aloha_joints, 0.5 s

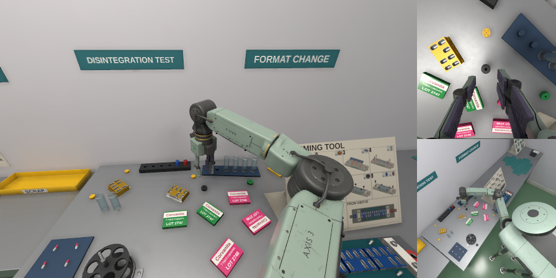R joints 34 103 -80 90 -77 99 14, 749 116 109, 0 0 -100, 70 -71 0, 39. Torso joints 604. Base. Camera 245 15 539, 86 14 -49, 16 -99 0
[0.596, 1.797, -1.402, 1.576, -1.338, 1.732, 0.244, 0.32, 0.604, 0.000, 0.000, 0.000]

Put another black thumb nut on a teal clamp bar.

[0.610, 1.757, -1.444, 1.625, -1.376, 1.687, 0.268, 0.32, 0.604, 0.000, 0.000, 0.000]
